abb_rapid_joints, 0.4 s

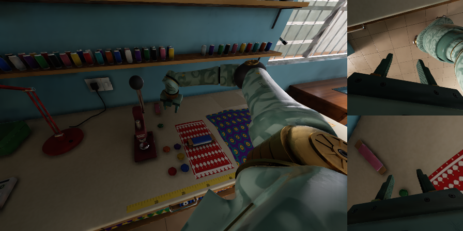R joints 113 63 -114 92 -124 82 -108, 567 -439 221, 23 -16 -96, -88 -46 -13, 55. L joints 81 64 -65 144 133 -125 67, 334 238 266, 0 0 -100, -82 -57 0, 59. Torso joints 249. Base. Head -45 40. Camera 165 -60 633, 54 -54 -64, -71 -71 0
T_ROB_R: MoveAbsJ [112.8,63.3,-113.5,92.2,-124.2,81.8,-108.2], vmax, fine, tool0;
T_ROB_R: g_MoveTo 55.3;
T_ROB_L: MoveAbsJ [80.7,63.9,-65.3,144.0,133.4,-125.2,67.0], vmax, fine, tool0;
T_ROB_L: g_MoveTo 59.3;
Set_torso [248.5];
Set_base [0.0,0.0,0.0];
Set_head [-45.0,39.9];

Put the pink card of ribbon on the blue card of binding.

T_ROB_R: MoveAbsJ [110.1,55.8,-113.7,82.9,-125.1,75.5,-119.0], vmax, fine, tool0;
Set_base [-0.1,-0.2,0.0];
